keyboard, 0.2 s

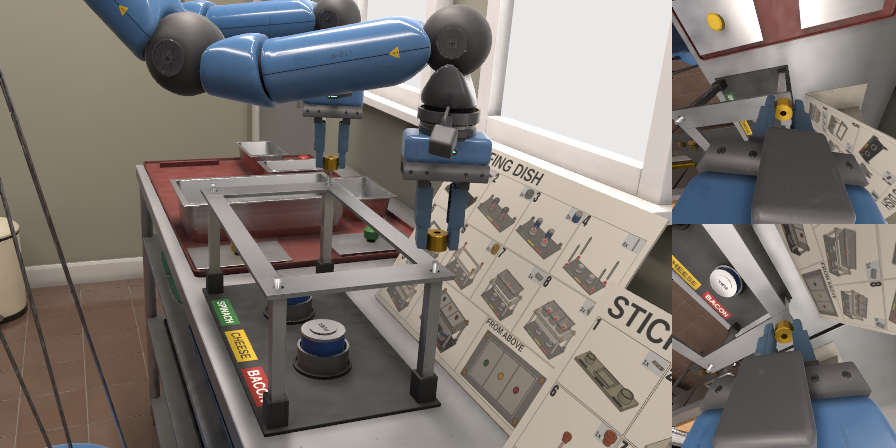R 131 274 778, 0 100 0, 100 0 -2, 26. L 4 274 1137, 0 100 0, 100 0 -2, 26. Base. Camera 490, 1 32 95, 100 -4 0

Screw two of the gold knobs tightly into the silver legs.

R> x11 L> x11
